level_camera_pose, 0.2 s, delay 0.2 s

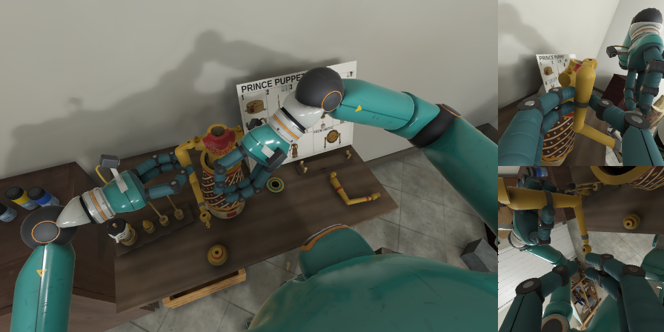R -34 393 215, -64 67 -38, 70 71 6, 9, tips 0 -13 144, 12 14 146, -12 12 146. L -123 407 277, 79 11 60, 61 -28 -74, 15, tips 0 18 145, 12 -14 146, -12 -15 146. Base. Camera 709, 2 82 57, 100 -3 0
R491598304436567462570571506009t500500500i500500500m500500500 L469602319579511560561472426015t500500500i500500500m500500500 B500500500

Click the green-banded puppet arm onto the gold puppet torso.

R481581317455586476585549516013t500497501i500501501m500503501 L465601329579520557559495420000t500482493i500514494m500514495
